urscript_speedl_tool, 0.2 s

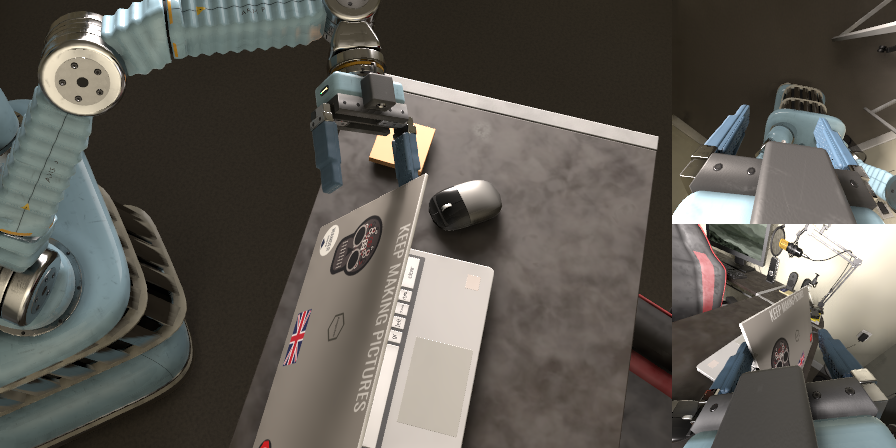R 38 771 455, 11 18 -98, -85 -49 -19, 94. L -310 746 970, 0 100 0, 44 0 -90, 94. Camera 959, 0 89 46, 100 0 0

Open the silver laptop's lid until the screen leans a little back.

speedl(in_tool([-0.040, 0.106, -0.050, -0.13, -0.03, 0.58]), a=5) # right
rq_move(1) # right
speedl(in_tool([0.000, 0.000, 0.000, 0.00, 0.00, 0.00]), a=5) # left
rq_move(0) # left
